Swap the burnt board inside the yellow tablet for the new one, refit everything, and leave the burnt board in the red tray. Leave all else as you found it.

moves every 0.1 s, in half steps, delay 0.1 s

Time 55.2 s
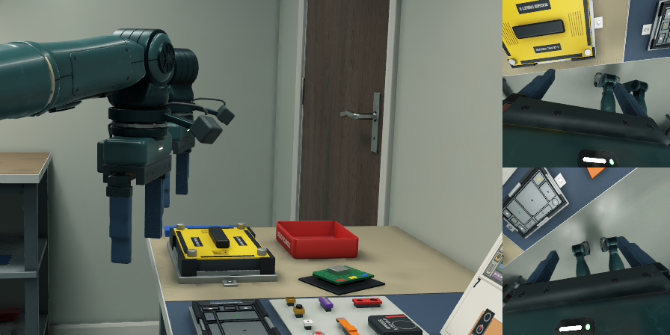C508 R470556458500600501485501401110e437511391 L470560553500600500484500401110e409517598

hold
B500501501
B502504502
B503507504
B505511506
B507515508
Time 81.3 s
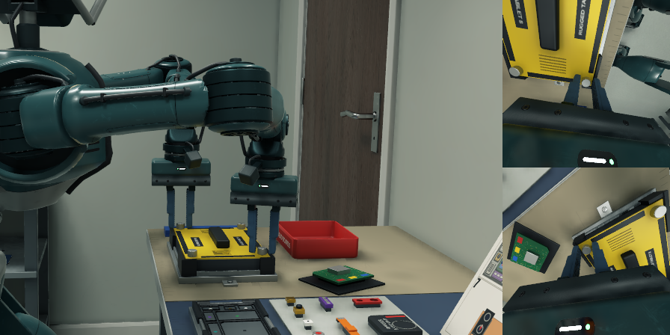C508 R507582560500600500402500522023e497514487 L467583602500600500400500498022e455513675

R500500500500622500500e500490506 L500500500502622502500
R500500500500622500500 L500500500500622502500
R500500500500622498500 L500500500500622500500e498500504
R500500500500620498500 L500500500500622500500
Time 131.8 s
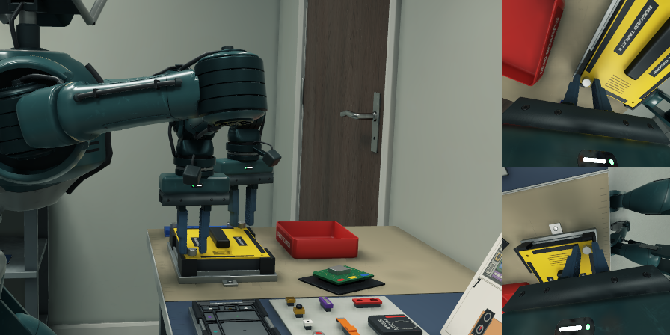C508 R478582554500600500401500485023e495510483 L497583607500600499406500465023e458518672

R500500500500622500500 L500502500500622500500
R500500500500622500500 L500500500500622500500
R500500500500620500500e498492502 L500500500500622502500e502500502
R500500500500620500500 L500500500500622502500
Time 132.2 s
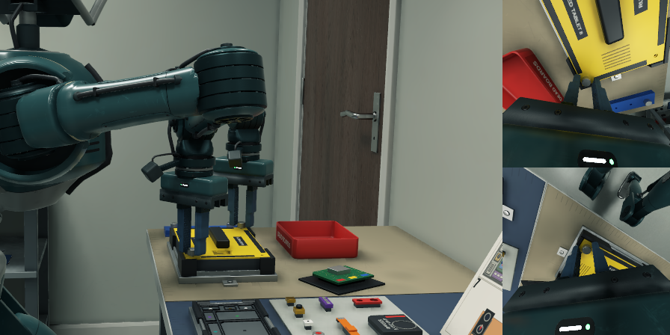C508 R478582554500600500425500567023e494509483 L497583607500600500413500549023e459519672

R500500500500622500500 L500500500500622500500
R500500500500622500500e500492502 L500500500500622500500e498500498
R500500500500622498500 L500500500500620500500
R500498500498622498500 L500500500500620502500
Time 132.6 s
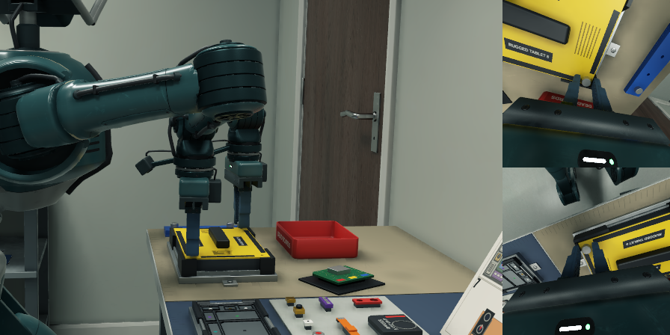C508 R478582554500600500503500600023e494508483 L497583607500600500483500598023e459520672

R500500500500622500500e498492504 L500500500500622502500
R500500500500614500486 L500500500500614500485e498498502
R500500500500572500500 L500500500500574500500
R500500500500528500500
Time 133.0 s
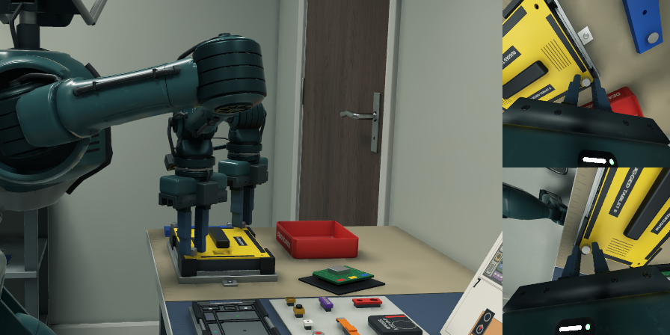C508 R478582554500600500577500563017e494506484 L497583607500600500563500578018e459520672

hold
L500500500500500500500
hold
hold
R500500500500456500500 L500500500500454500500
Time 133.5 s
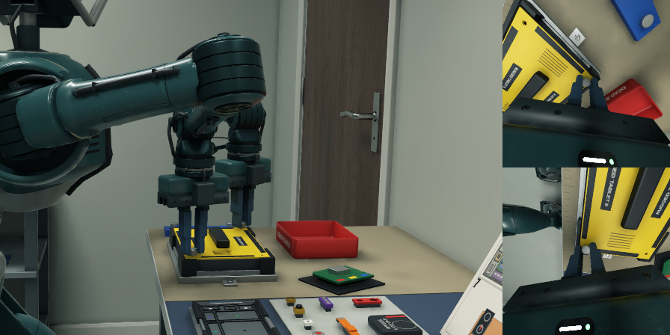C508 R478582554500600500585500553015e494506484 L497583607500600500572500569014e459520672

R500498500500410500500 L500500500500408500500
R500498500500390500500e502502498 L500500500500386498500e498496498
R500500500500388500500 L500500500500386498500
R500498500500388502500 L500500500500386498500
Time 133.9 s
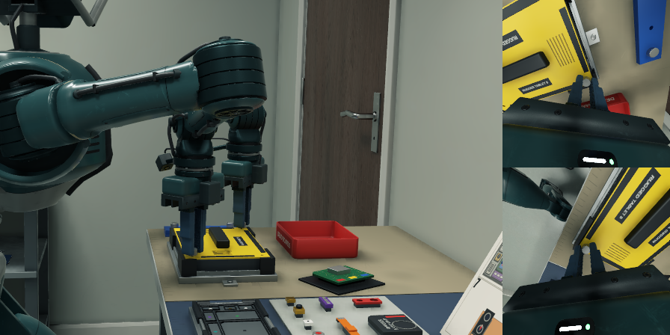C508 R478582554500600500548500588015e494507483 L497583607500600500528500596014e459520672

R500498498500388502500 L500500500500386500500e502496496
R500498498500388500500 L500500500500386500500
R500498498500386500500e500502500 L500500500500384498500
R500498498500386500500 L500500500500384498500
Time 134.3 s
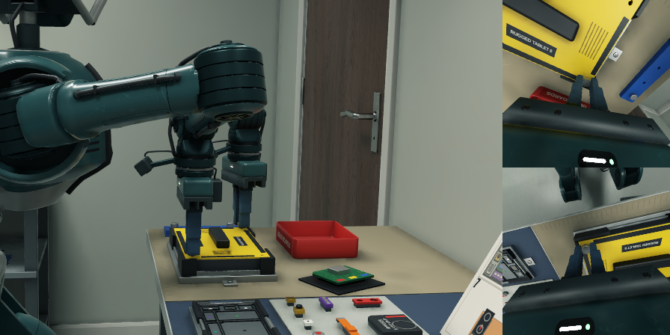C508 R478582554500600500470500595015e494509483 L497583607500600499449500586014e459519672

R500498498500388500500 L500500500500386500500
R500498498500388500500e500502498 L500500500500386500500e498494496
R500498498500388500500 L500500500500386500500
R500500498500388500500 L500500500500384500500
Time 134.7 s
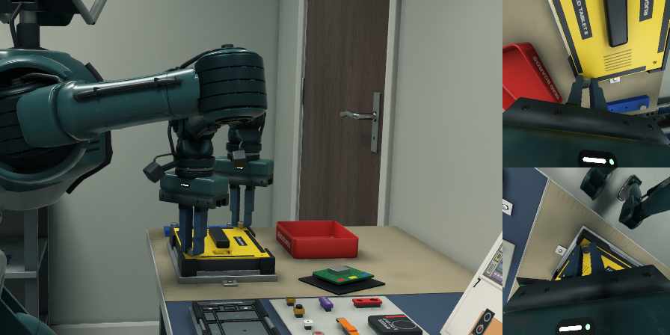C508 R478582554500600500410500544015e494509483 L497583607500600499402500521014e459519672

R500500498500388500500 L500500500500384498500e500498500
R500500498498388500500 L500500500500386498500
R500500496498386500500 L500500500500386498500e500492498
R502500498500386500500e498500498 L500500500500386498500
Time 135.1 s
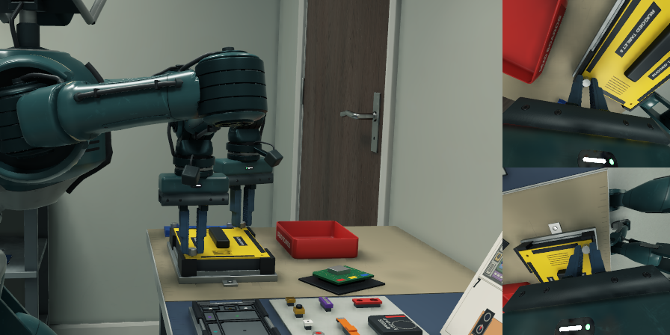C508 R478582554500600500406500466015e495511483 L497583607500600499419500442014e459518672

R502500498500388500500 L500500500500386500500
R502500498498388500500 L500500500500384500500
R502500498498388500500 L500500500500384500500e502494496
R502500498500388500500 L500500500500386498500
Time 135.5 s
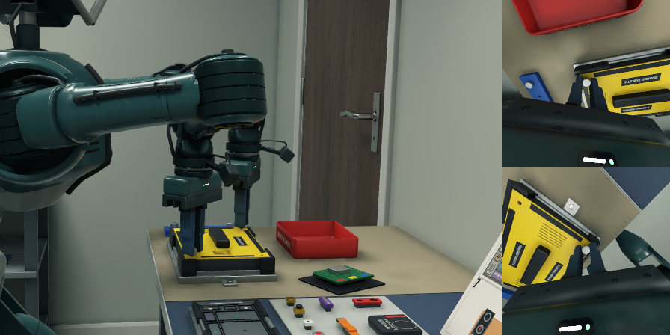C508 R478582554500600500461500408015e495511482 L497583607500600500488500401014e459518672

R502500498500388500500 L500500498500386498500
R502500498500388500500e500502500 L500500500500384500500
R502500500500394500510 L500500500500392500500
R502500500500432500508 L500498500500432500500
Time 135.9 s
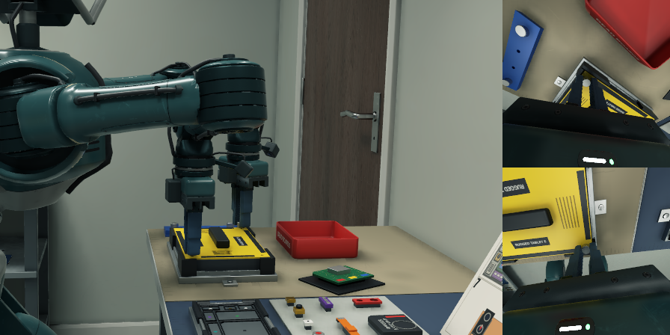C508 R478582554500600500539500408015e495513482 L497583607500600500565500424014e459517672

L500496500500474500500
L500494500
R498500500500500500500 L500494500
L500496500
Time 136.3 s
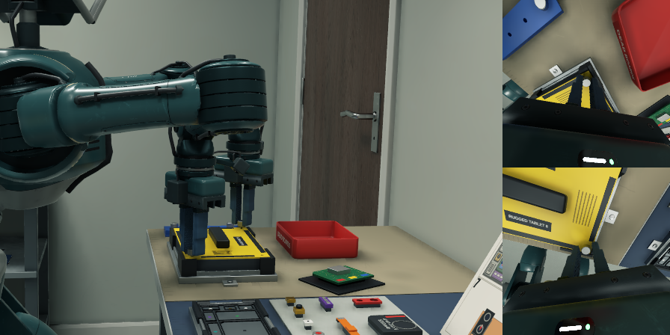C508 R478582554500600500565500424023e495513482 L497582607500600500585500447014e459516672

hold
hold
R502480498500502500500 L500480502500502500500
R507460492500508500500 L498462506500508500500e489476507
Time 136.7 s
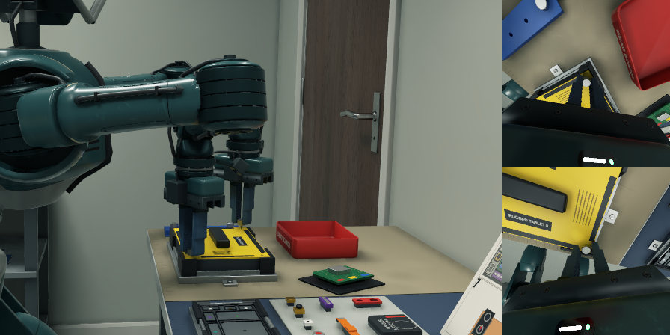C508 R478582554500600500565500424023e495513482 L497581607500600500585500447014e459516672

R522454474500522500500 L484456527500522500500
R542462451500538500500 L470464552500540500500
R559476430498550500500e458494421 L458478577500552500500
R568492419498554500500e452502420 L451494591500558502500
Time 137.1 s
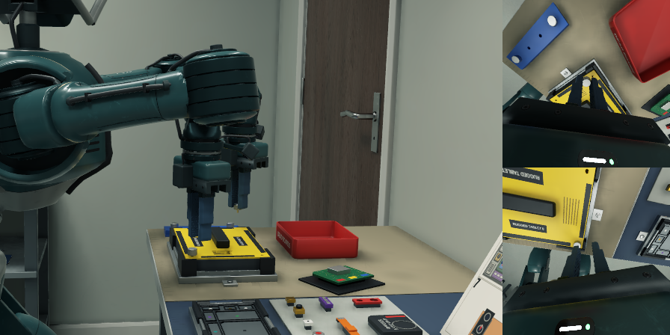C508 R482573548500600500553501415023e491510474 L494574613500600500575500434014e453512677

R572500415500556500500e448510422 L449506595500560502500
R570500415500554500500 L453514589500558502500
R564500422498548500500 L463534565502552502500
R555500436498540498500 L477552540502544500500
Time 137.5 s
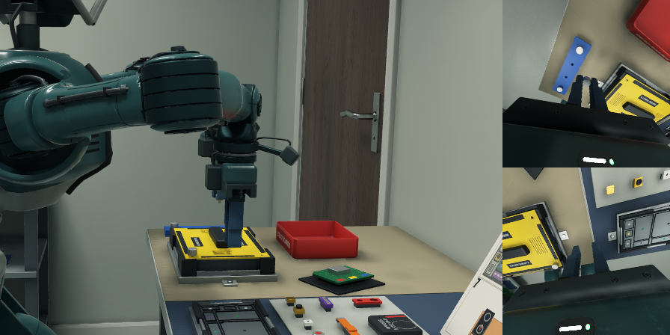C508 R497572531499600501516501401023e480512458 L484574632500600499542499409014e435516690

R542500451498532498500 L491554519502528500500
R529500466498522500500 L497540508500512500500
R515500483498512500500 L500522500500504500500
hold
